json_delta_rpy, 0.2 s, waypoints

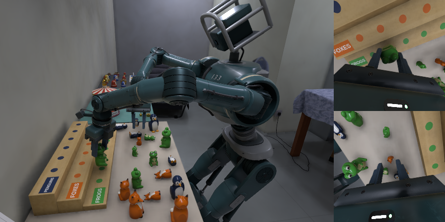R 430 -79 104, 3 20 -98, 99 -16 0, 36. L 585 124 109, 17 -12 -98, -56 -83 0, 43. Base. Camera 443 837 558, -15 -91 -38, -99 15 3

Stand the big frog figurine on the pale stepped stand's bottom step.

{"right": {"position": {"x": -0.8, "y": 1.6, "z": -23.8}, "rotation": {"roll": 0.4, "pitch": 0.2, "yaw": -1.8}}, "left": {"position": {"x": -0.2, "y": -0.1, "z": 0.6}, "rotation": {"roll": 0.0, "pitch": 0.0, "yaw": -0.2}, "grip": 0.30}, "base": {"forward": -0.2, "left": 0.2, "turn_left": 0.0}}
